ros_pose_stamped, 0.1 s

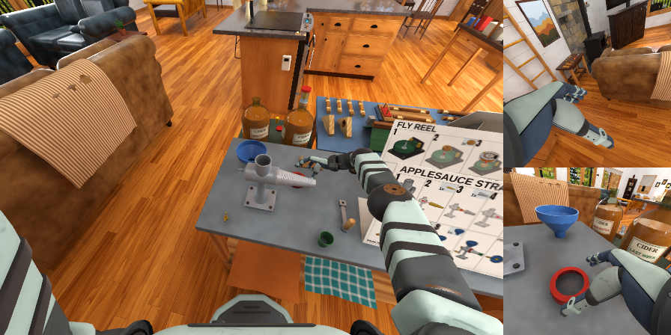R 629 -225 46, -26 59 -77, 92 39 0, 81, tips 12 -11 103, 20 89 104, 6 89 105, -8 34 55. L 407 444 571, 40 28 -87, 57 -82 0, 81, tips 13 10 103, 18 -89 104, 3 -89 105, -11 -90 102. Base. Head 0 50. Camera 132 -1 679, 64 0 -77, 0 -100 0
right_pose: {position: {x: 0.6292, y: -0.2245, z: 0.0457}, orientation: {x: -0.518, y: -0.784, z: -0.187, w: 0.286}}
right_gripper: {position: 0.0806}
right_thumb: {thumb_x: 0.0125, thumb_y: -0.0107, thumb_z: 0.1031}
right_index: {index_x: 0.0198, index_y: 0.0887, index_z: 0.1045}
right_middle: {middle_x: 0.0055, middle_y: 0.0893, middle_z: 0.1053}
right_ring: {ring_x: -0.0083, ring_y: 0.0336, ring_z: 0.0551}
left_pose: {position: {x: 0.4065, y: 0.4437, z: 0.5711}, orientation: {x: -0.924, y: -0.288, z: -0.241, w: 0.076}}
left_gripper: {position: 0.0806}
left_thumb: {thumb_x: 0.0126, thumb_y: 0.0103, thumb_z: 0.1033}
left_index: {index_x: 0.0178, index_y: -0.0890, index_z: 0.1043}
left_middle: {middle_x: 0.0033, middle_y: -0.0895, middle_z: 0.1053}
left_ring: {ring_x: -0.0106, ring_y: -0.0901, ring_z: 0.1021}
base: {forward: 0.0000, left: 0.0000, turn_left: 0.000}
head: {pan: 0.000, tilt: 0.872}

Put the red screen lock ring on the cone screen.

right_pose: {position: {x: 0.6246, y: -0.2145, z: 0.0313}, orientation: {x: -0.518, y: -0.784, z: -0.186, w: 0.287}}
right_thumb: {thumb_x: 0.0125, thumb_y: -0.0110, thumb_z: 0.1035}
right_index: {index_x: 0.0197, index_y: 0.0888, index_z: 0.1044}
right_middle: {middle_x: 0.0053, middle_y: 0.0889, middle_z: 0.1054}
right_ring: {ring_x: -0.0083, ring_y: 0.0344, ring_z: 0.0546}
left_pose: {position: {x: 0.4064, y: 0.4438, z: 0.5711}, orientation: {x: -0.924, y: -0.288, z: -0.241, w: 0.076}}
base: {forward: -0.0001, left: 0.0000, turn_left: 0.000}
